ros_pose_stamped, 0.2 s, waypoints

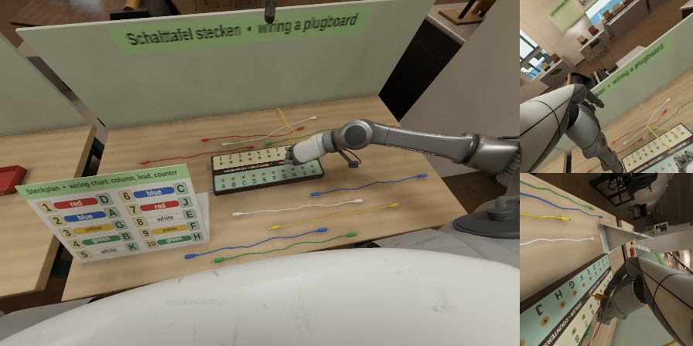R 496 -198 937, 58 15 -80, -26 96 -1, 0, tips 18 39 122, 19 62 123, 7 49 68, -11 46 60. L 553 -106 1361, 0 0 -100, -100 0 0, 73, tips 9 10 133, 16 -112 134, 6 -47 80, -11 -44 71. Base. Head -10 59. Camera 122 -15 1498, 50 -9 -86, -18 -98 0
right_pose: {position: {x: 0.4961, y: -0.1984, z: 0.9374}, orientation: {x: -0.128, y: 0.940, z: 0.038, w: 0.313}}
right_gripper: {position: 0.0000}
right_thumb: {thumb_x: 0.0178, thumb_y: 0.0391, thumb_z: 0.1217}
right_index: {index_x: 0.0189, index_y: 0.0616, index_z: 0.1233}
right_middle: {middle_x: 0.0070, middle_y: 0.0487, middle_z: 0.0676}
right_ring: {ring_x: -0.0110, ring_y: 0.0462, ring_z: 0.0603}
left_pose: {position: {x: 0.5526, y: -0.1058, z: 1.3607}, orientation: {x: 0.707, y: -0.707, z: -0.002, w: 0.000}}
left_gripper: {position: 0.0735}
left_thumb: {thumb_x: 0.0087, thumb_y: 0.0101, thumb_z: 0.1330}
left_index: {index_x: 0.0164, index_y: -0.1122, index_z: 0.1340}
left_middle: {middle_x: 0.0065, middle_y: -0.0469, middle_z: 0.0803}
left_ring: {ring_x: -0.0105, ring_y: -0.0436, ring_z: 0.0713}
base: {forward: 0.0000, left: 0.0000, turn_left: 0.000}
head: {pan: -0.181, tilt: 1.030}

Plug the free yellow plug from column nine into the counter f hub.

right_pose: {position: {x: 0.5001, y: -0.1652, z: 0.9445}, orientation: {x: -0.098, y: 0.911, z: 0.041, w: 0.398}}
right_gripper: {position: 0.0002}
right_thumb: {thumb_x: 0.0188, thumb_y: 0.0509, thumb_z: 0.1174}
right_index: {index_x: 0.0218, index_y: 0.0496, index_z: 0.1172}
right_middle: {middle_x: 0.0070, middle_y: 0.0487, middle_z: 0.0675}
right_ring: {ring_x: -0.0110, ring_y: 0.0454, ring_z: 0.0609}
left_pose: {position: {x: 0.5526, y: -0.1057, z: 1.3607}, orientation: {x: 0.707, y: -0.707, z: -0.001, w: 0.000}}
left_gripper: {position: 0.0738}
left_thumb: {thumb_x: 0.0088, thumb_y: 0.0099, thumb_z: 0.1331}
left_index: {index_x: 0.0163, index_y: -0.1125, index_z: 0.1348}
left_middle: {middle_x: 0.0066, middle_y: -0.0475, middle_z: 0.0806}
left_ring: {ring_x: -0.0104, ring_y: -0.0431, ring_z: 0.0718}
